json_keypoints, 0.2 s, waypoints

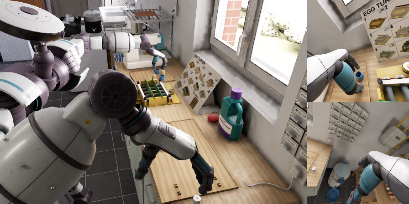R 622 -423 478, 0 0 -100, 100 0 0, 119, tips 21 -14 152, 30 130 154, 6 130 155. L 395 956 130, 1 -1 -100, -70 -71 0, 54, tips 21 -21 153, 30 -95 155, 6 -95 154. Base. Camera 644 -823 922, -14 84 -52, 99 17 1
{"right": {"points": [621.8, -423.6, 598.4, 552.1, -423.4, 478.5, 691.1, -423.3, 478.3], "thumb": [21.3, -13.5, 151.9], "index": [29.9, 129.6, 153.6], "middle": [5.8, 130.3, 154.5]}, "left": {"points": [393.4, 957.0, 250.1, 368.9, 929.5, 130.0, 421.0, 982.3, 130.2], "thumb": [21.3, -20.6, 153.1], "index": [30.3, -95.4, 154.7], "middle": [5.9, -95.1, 154.3]}, "base": [0.0, 0.0, 0.000]}

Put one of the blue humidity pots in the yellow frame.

{"right": {"points": [622.1, -423.6, 598.2, 552.4, -423.3, 478.4, 691.4, -423.2, 478.1], "thumb": [21.3, -13.4, 152.0], "index": [30.0, 129.5, 153.6], "middle": [5.7, 130.2, 154.5]}, "left": {"points": [400.1, 989.3, 223.8, 376.2, 961.4, 103.7, 425.4, 1017.1, 104.0], "thumb": [21.4, -21.1, 153.1], "index": [30.2, -94.6, 154.7], "middle": [6.0, -94.9, 154.2]}, "base": [0.1, -0.1, 0.000]}
